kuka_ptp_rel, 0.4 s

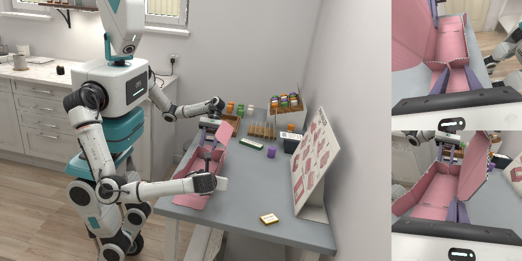R joints 32 24 -15 80 -92 89 -71, 511 -102 904, 2 87 -50, 100 -2 1, 3. L joints 22 28 -11 103 -101 97 -58, 432 125 891, -1 -72 -69, -100 -1 2, 47. Torso joints 372. Base. Camera 623 -1055 1554, -19 89 -42, 97 24 7

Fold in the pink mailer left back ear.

R: PTP_REL {A1 -0.07, A2 -0.01, A3 -0.02, A4 0.01, A5 -0.03, A6 -0.06, A7 -0.05}
R: GRIP(0.0)
L: PTP_REL {A1 -2.75, A2 -4.42, A3 1.17, A4 -2.28, A5 1.64, A6 -3.54, A7 -3.38}
L: GRIP(78.3)
SET_torso({t1 0.8})
